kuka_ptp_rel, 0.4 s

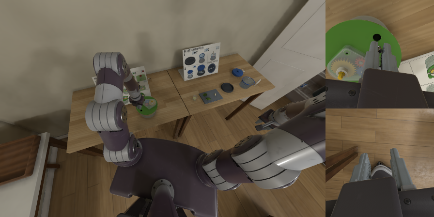R joints 46 9 17 115 -1 18 0, 337 -477 316, 23 -25 -94, -72 -70 1, 34. L joints 14 23 37 99 -2 21 164, 396 274 164, -1 1 -100, 8 100 1, 8. Torso joints 891. Base. Camera 8 13 871, 50 10 -86, 20 -98 0

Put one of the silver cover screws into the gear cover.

R: PTP_REL {A1 0.00, A2 -0.07, A3 0.00, A4 0.06, A5 -0.01, A6 -0.01, A7 0.01}
L: PTP_REL {A1 -9.27, A2 3.29, A3 -2.05, A4 -4.43, A5 0.27, A6 3.34, A7 2.82}
L: GRIP(0.0)
